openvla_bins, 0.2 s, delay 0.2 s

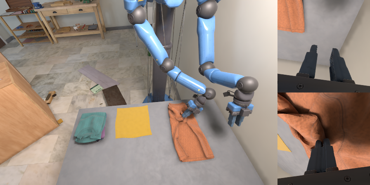R 325 163 915, -49 70 52, 87 39 30, 3. L 505 162 682, 8 89 46, 100 -9 -1, 28. Base. Camera 1643, -6 -68 -73

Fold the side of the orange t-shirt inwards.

132 129 128 127 128 126 2 128 128 128 128 128 128 75 128 128 128
